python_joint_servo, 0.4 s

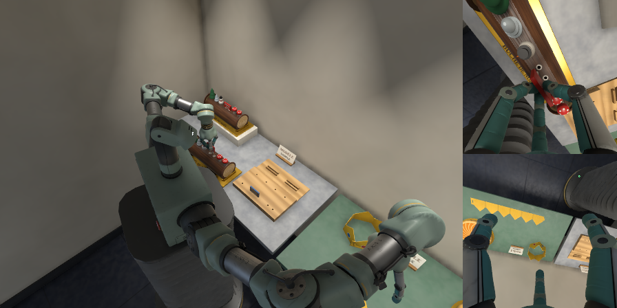R joints -11 125 19 85 -97 120 56, 387 -505 468, 0 0 -100, 0 100 0, 142, tips 0 -82 147, 71 41 147, -71 41 147. L joints 73 86 -85 136 -131 98 39, 301 388 155, 3 1 -100, 95 30 4, 3, tips 0 13 146, 6 -5 145, -6 -5 145. Torso joints 481. Base. Camera -54 -579 1193, 30 61 -73, 89 -45 -1
right.servo_j([-0.192, 2.178, 0.326, 1.484, -1.694, 2.094, 0.972])
right.gripper.move(0.142)
right.move_thumb(0.000, -0.082, 0.147)
right.move_index(0.071, 0.041, 0.147)
right.move_middle(-0.071, 0.041, 0.147)
left.servo_j([1.278, 1.503, -1.489, 2.376, -2.294, 1.711, 0.674])
left.gripper.move(0.003)
left.move_thumb(0.000, 0.013, 0.146)
left.move_index(0.006, -0.005, 0.145)
left.move_middle(-0.006, -0.005, 0.145)
torso.move(0.481)
base.move(0.000, 0.000, 0.000)

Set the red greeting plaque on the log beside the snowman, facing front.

right.servo_j([-0.188, 2.177, 0.325, 1.487, -1.695, 2.095, 0.972])
left.servo_j([1.262, 1.501, -1.499, 2.374, -2.308, 1.690, 0.688])
left.gripper.move(0.000)
left.move_thumb(0.000, 0.002, 0.140)
left.move_index(-0.006, 0.004, 0.137)
left.move_middle(0.006, 0.004, 0.137)
